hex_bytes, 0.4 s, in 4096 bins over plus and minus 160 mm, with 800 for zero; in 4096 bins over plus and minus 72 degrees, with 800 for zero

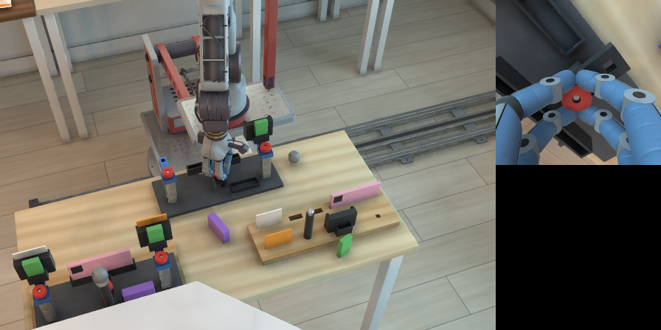R -84 1228 1092, -1 100 0, -35 0 -94, 0, tips 19 -9 145, 18 5 147, -18 6 146, -18 -8 146. Base. Camera 1311, 0 74 67, 100 0 0

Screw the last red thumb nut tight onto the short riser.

7F87FF8038037FEDB3FFF800800800800800800800800800800800800800800800
